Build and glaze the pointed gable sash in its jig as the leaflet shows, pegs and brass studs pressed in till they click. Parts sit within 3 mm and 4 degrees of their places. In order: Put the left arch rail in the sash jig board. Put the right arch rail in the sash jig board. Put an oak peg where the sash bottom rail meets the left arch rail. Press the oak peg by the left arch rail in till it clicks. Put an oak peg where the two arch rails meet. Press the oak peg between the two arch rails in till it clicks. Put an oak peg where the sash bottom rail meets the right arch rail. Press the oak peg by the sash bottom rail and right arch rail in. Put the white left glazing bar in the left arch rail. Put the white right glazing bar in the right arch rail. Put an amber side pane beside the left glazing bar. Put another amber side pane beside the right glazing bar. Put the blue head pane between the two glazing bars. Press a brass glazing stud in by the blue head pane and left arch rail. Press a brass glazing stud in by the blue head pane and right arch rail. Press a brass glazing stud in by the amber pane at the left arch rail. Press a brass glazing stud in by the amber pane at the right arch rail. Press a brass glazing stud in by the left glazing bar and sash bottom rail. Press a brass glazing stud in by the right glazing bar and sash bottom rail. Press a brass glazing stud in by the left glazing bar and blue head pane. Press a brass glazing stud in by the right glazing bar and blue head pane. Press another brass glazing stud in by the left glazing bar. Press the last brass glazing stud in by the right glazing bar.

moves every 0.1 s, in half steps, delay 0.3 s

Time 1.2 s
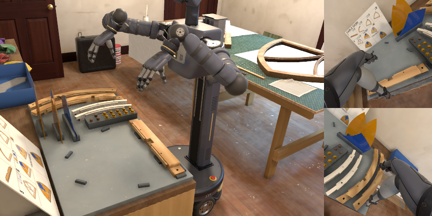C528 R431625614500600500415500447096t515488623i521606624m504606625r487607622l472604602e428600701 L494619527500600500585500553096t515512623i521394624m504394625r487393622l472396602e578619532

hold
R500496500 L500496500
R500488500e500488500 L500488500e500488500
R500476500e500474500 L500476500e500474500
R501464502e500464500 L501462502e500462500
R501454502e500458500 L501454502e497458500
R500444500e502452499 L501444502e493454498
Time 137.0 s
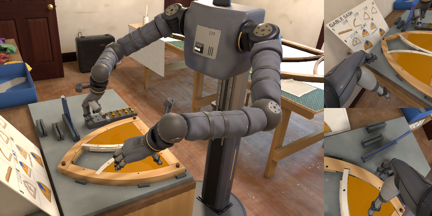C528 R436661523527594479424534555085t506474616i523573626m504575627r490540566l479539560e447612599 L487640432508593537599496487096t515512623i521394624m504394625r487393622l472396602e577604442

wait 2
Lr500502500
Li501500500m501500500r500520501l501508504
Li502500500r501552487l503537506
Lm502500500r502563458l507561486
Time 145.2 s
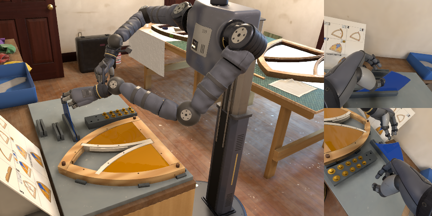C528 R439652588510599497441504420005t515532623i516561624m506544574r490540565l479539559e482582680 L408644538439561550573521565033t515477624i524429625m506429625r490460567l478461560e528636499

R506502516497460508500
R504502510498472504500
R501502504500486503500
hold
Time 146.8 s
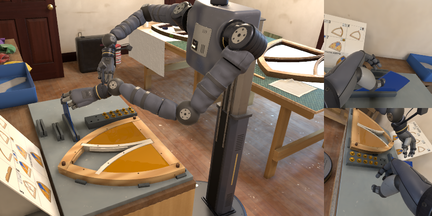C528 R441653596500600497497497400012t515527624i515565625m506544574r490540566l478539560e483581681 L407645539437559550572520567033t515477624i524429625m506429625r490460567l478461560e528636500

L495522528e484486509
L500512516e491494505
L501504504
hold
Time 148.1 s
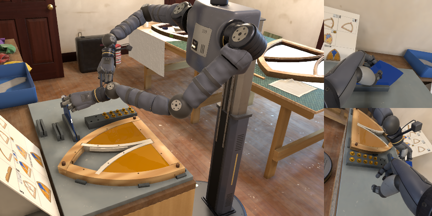C528 R441653596500600497497497400012t515527624i515565625m506544574r490540566l478539560e483581681 L403655550437559550572520567004t519449618i521432626m504427625r490460567l478461560e521631503

Lt504478481i500513497
Li500515497
Li499516496m500503500
Lt503482483m500505500
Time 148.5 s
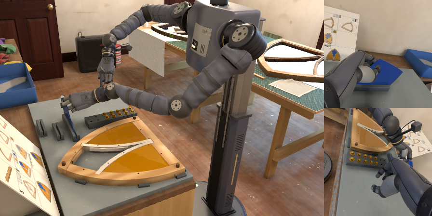C528 R441653596500600497497497400012t515527624i515565625m506544574r490540566l478539560e483581681 L403655550437559550572520567000t521437613i521428626m504427625r490460567l478461560e521631503

L499496498
L499492498
L499486498e493490485
L499474498e485482473
L500460497e482476468
L500444500e478470466
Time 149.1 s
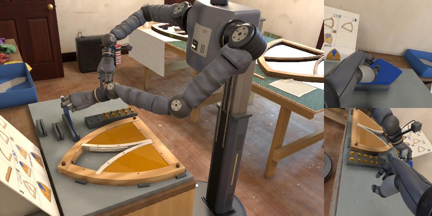C528 R441653596500600497497496400012t515527624i515565625m506544574r490540566l478539560e483581681 L403655550437559550572520567000t520436612i521427626m504427626r490460567l478461560e521631504

L498438504e475466468
L496442511e476468476
L500474503m500501498e486478481
L500486500m500501497
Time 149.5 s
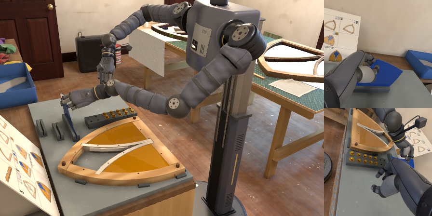C528 R440653595500600497497497400012t515527624i515565625m506544574r490540566l478539560e483581681 L403652549437560549571519568000t517436613i520428626m504427626r490460567l478461560e519627498

hold
Lm500504497
Lm500506498
L502496499t505483485m500508499
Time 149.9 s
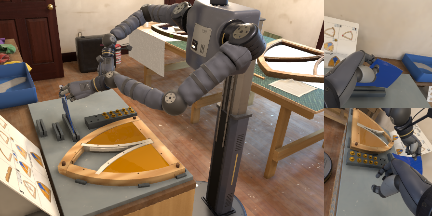C528 R440653596500600496497496400012t515527624i515565625m506544574r490540566l478539560e483581681 L402642550437559550572520567000t518435612i521427626m504426625r490460567l478461560e515622494

L506486489506496498500e498492483
L513474473513488494500e498484467
L523458451521480490500e505486456
L533446434527474485500e513494457
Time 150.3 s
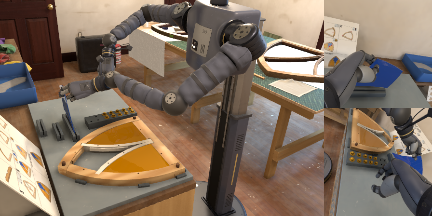C528 R441653596500600497497497400012t515527624i515565625m506544574r490540566l478539560e483581681 L403642550437559550572520567000t518435612i521427626m504426624r490460567l478461560e515622494

L539444423531470481500e517500459
L543452418534466478500m500501501e518502463
L543468415534464478500m500502501e519504467
L543482412533464477500e519504473
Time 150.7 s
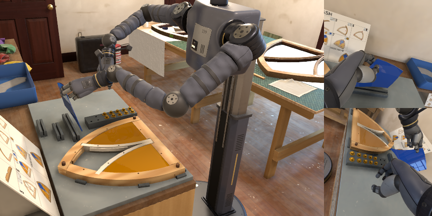C528 R441653595500600497497496400012t515527624i515565625m506544574r490540566l478539560e483581681 L407634540434557550563505578000t518436612i521427626m504427625r490460567l478461560e516620486

L543498412532464472500m500506499e520506477
L543510412532464470500m500509497e520508480
L543524412530464471500m500511496e523510480
L546534413532464472500e528514481
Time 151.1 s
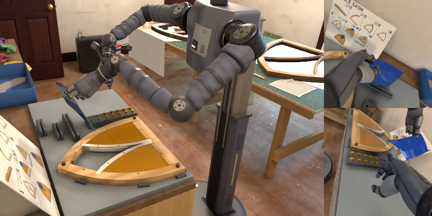C528 R441653596500600496497496400012t515527624i515565625m506544574r490540566l478539560e483581681 L416627522431556546540476589000t518435611i521427626m504424627r490460567l478461560e521621478

L545542411536466474500
L545546411538468477500m500502499
L546552413538468480500m500503499
L546554415539470484500m500505499
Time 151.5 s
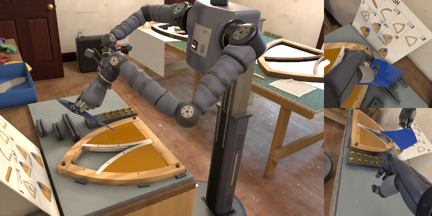C528 R441653596500600496497496400012t515527624i515565625m506544574r490540566l478539560e483581681 L425631503432560541508450586000t518435612i521427626m504426626r490460567l478461560e526623474

L544554419540474489500m500509497
L541552428539476493500m500512496
L531542447529482496500m501514495
L520528465520488499500
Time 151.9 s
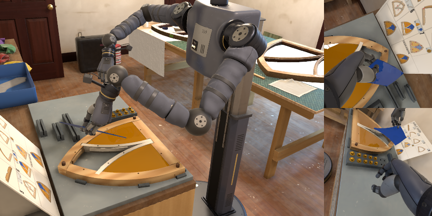C528 R441653595500600497497497400012t515527624i515565625m506544574r490540566l478539560e483581681 L434642485431558543481428567000t518435611i521427626m504424626r490460567l478461560e535629470

L508514482510494499500
L503504495m499502500
Lm499503500
Lm498505500
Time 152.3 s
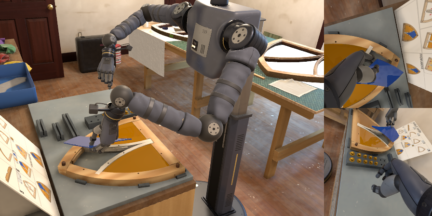C528 R441653595500600497497497400012t515527624i515565625m506544574r490540566l478539560e483581681 L441651473427551545471416546000t518435611i521427626m505426625r490460567l478461560e544633469

L500500500m499509498
L500510497503500500500m499513497
L500522497507502499500
L500532494508504501500
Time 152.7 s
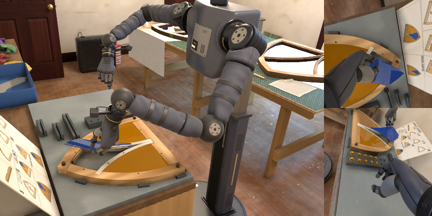C528 R441653596500600497497497400012t515527624i515565625m506544574r490540566l478539560e483581681 L441652472426550545470416545000t518435611i521427626m504423626r490460567l478461560e544633468

L499534493508506501500
L502532496506504500500
L502526499
L504522502501500502500
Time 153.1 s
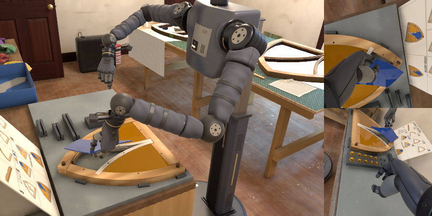C528 R441653596500600497497497400012t515527624i515565625m506544574r490540566l478539560e483581681 L441655472427549547470415543000t518435612i521427626m502426626r490460567l478461560e545634469

L507516502501500504500
L512510505
L517504507500498500500
L518502506
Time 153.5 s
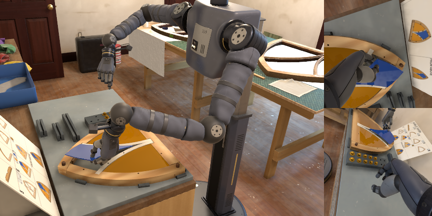C528 R441653595500600497497497400012t515527624i515565625m506544574r490540566l478539560e483581681 L441662471428547551472413540000t518435612i521427626m502426626r490460567l478461560e546635470

L514502504500498497500
L507504502502498496500
L498504501502500493500
L493504504500504494500
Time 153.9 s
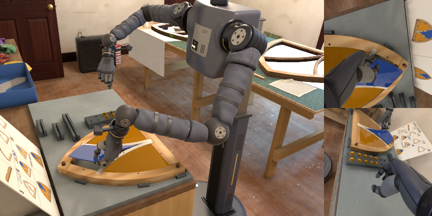C528 R441653595500600497497497400012t515527624i515565625m506544574r490540566l478539560e483581681 L444663472427546550472413540000t518435612i521427626m502427626r490460567l478461560e550637471

L492502507500506497500
hold
L500498500502500499500
hold
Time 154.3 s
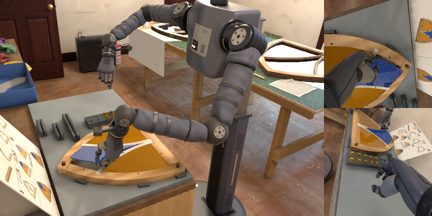C528 R441653595500600497497497400012t515527624i515565625m506544574r490540566l478539560e483581681 L445664473428549550469414540000t518435612i521427626m502427626r490460567l478461560e548636471

hold
hold
L500490500
L502478499
